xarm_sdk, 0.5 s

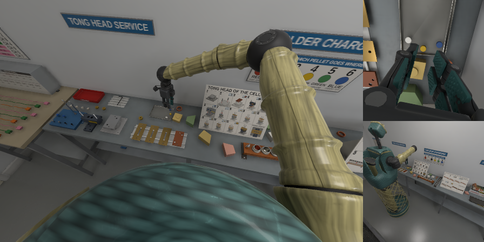R 712 250 966, -1 -2 -100, 98 -22 -1, 28. Base. Camera 121 17 1637, 57 14 -81, 23 -97 0
arm.set_servo_cartesian([712.1, 249.9, 965.7, -179.7, 1.1, 77.2])
arm.set_gripper_position(215)
base.move(0.0, 0.0, 0.0)

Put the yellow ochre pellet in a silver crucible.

arm.set_servo_cartesian([714.5, 260.0, 916.7, -179.5, 0.7, 81.6])
base.move(-0.1, 0.0, 0.0)
